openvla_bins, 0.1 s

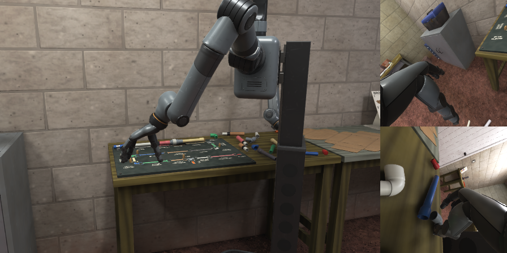R 535 124 1686, -7 95 -30, 94 -3 -33, 28, tips 17 16 123, 26 77 125, 6 44 75, -13 40 67. L -163 109 1121, -1 97 22, 99 4 -15, 96, tips 17 13 122, 29 -106 123, 6 -107 125, -18 -107 121. Base. Camera 543, 0 -97 -23

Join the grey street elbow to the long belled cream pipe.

128 128 128 127 128 128 75 128 128 128 128 128 128 128 128 128 128 128 128 128 128 128 128 128 128 255 128 128 128 128 128 128 128 128 128 128 128 128 128 128 128
